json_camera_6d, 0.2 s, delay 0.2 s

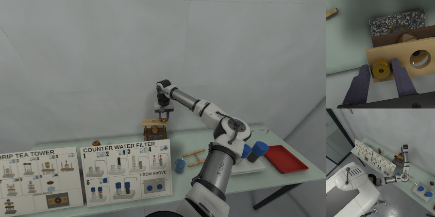R 5 69 699, 1 82 57, -99 7 -8, 35. Base. Camera 700, 0 -82 -57
{"arm": {"position": [0.005, 0.069, 0.699], "rotation": [0.105, 0.564, -0.819, -0.994, 0.065, -0.082], "gripper": 0.035}, "base": [0.000, 0.000, 0.000]}

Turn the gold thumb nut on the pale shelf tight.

{"arm": {"position": [0.005, 0.069, 0.699], "rotation": [0.355, 0.531, -0.769, -0.935, 0.208, -0.288], "gripper": 0.000}, "base": [0.000, 0.000, 0.000]}
